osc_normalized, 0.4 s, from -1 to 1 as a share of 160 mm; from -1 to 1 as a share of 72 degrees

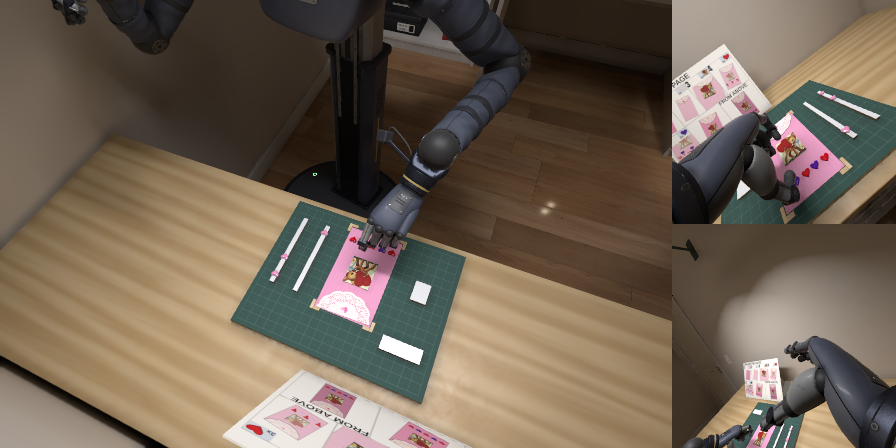R 450 -73 487, -9 93 -35, 94 20 28, 96, tips 15 -12 123, 21 106 124, 4 106 125, -13 107 122, -28 104 102. L 373 367 73, 19 -15 -97, -98 1 -20, 32, tips 16 -14 109, 16 -79 109, 6 -43 74, -10 -40 66, -21 -39 60. Camera 758 584 813, -42 -34 -84, -58 81 -4

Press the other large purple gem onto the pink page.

[0.000, 0.000, 0.000, 0.000, 0.000, 0.000, -1.00, 0.000, 0.000, 0.000, 0.000, 0.000, 0.000, 0.000, 0.000, 0.000, 0.000, 0.000, 0.000, 0.000, 0.000, 0.000, -0.152, 0.409, 0.234, -0.196, -0.038, -0.019, 0.33, 0.000, 0.000, 0.000, 0.000, 0.000, 0.000, 0.000, 0.000, 0.000, 0.000, 0.000, 0.000, 0.000, 0.000, 0.000]
